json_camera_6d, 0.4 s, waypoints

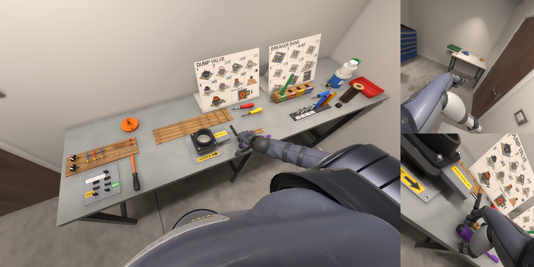R 239 62 834, 19 46 87, -37 -78 50, 45, tips 15 17 124, 24 76 125, 6 77 125, -10 40 66, -22 39 59. L -506 -1 181, -65 -15 74, 63 -65 42, 96, tips 15 12 123, 21 -106 124, 4 -106 125, -13 -107 122, -28 -104 102. Base. Head -22 57. Camera 1615, 0 -54 -84
{"right": {"position": [0.239, 0.062, 0.834], "rotation": [-0.907, 0.420, -0.022, -0.374, -0.781, 0.501], "gripper": 0.045, "thumb": [0.015, 0.017, 0.124], "index": [0.024, 0.076, 0.125], "middle": [0.006, 0.077, 0.125], "ring": [-0.010, 0.040, 0.066], "little": [-0.022, 0.039, 0.059]}, "left": {"position": [-0.506, -0.001, 0.181], "rotation": [-0.419, -0.741, -0.524, 0.630, -0.653, 0.420], "gripper": 0.096, "thumb": [0.015, 0.012, 0.123], "index": [0.021, -0.106, 0.124], "middle": [0.004, -0.106, 0.125], "ring": [-0.013, -0.107, 0.122], "little": [-0.028, -0.104, 0.102]}, "base": [0.000, 0.000, 0.000], "head": [-0.390, 1.000]}

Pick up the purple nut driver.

{"right": {"position": [0.239, 0.062, 0.834], "rotation": [-0.907, 0.420, -0.021, -0.373, -0.781, 0.501], "gripper": 0.043, "thumb": [0.015, 0.019, 0.124], "index": [0.024, 0.075, 0.125], "middle": [0.006, 0.075, 0.125], "ring": [-0.010, 0.040, 0.066], "little": [-0.021, 0.039, 0.059]}, "left": {"position": [-0.506, -0.001, 0.182], "rotation": [-0.419, -0.741, -0.524, 0.630, -0.653, 0.420], "gripper": 0.096, "thumb": [0.015, 0.012, 0.123], "index": [0.021, -0.106, 0.124], "middle": [0.004, -0.106, 0.125], "ring": [-0.013, -0.107, 0.122], "little": [-0.028, -0.104, 0.102]}, "base": [0.000, 0.000, 0.000], "head": [-0.388, 0.998]}
